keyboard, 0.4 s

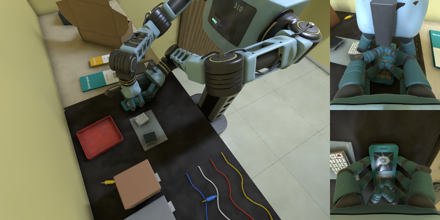R -112 581 372, 0 100 0, -54 0 84, 46, tips 19 -33 130, 19 29 131, -19 29 131, -19 -33 131. L -86 554 387, -67 43 -60, -67 0 74, 0, tips 19 5 130, 19 -8 130, -19 -7 130, -19 6 130. Base. Camera 597, 4 87 49, 100 -4 0

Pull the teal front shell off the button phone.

R> r7 w1 x14 L> f4 middle 0 -1 0 ring 0 1 0
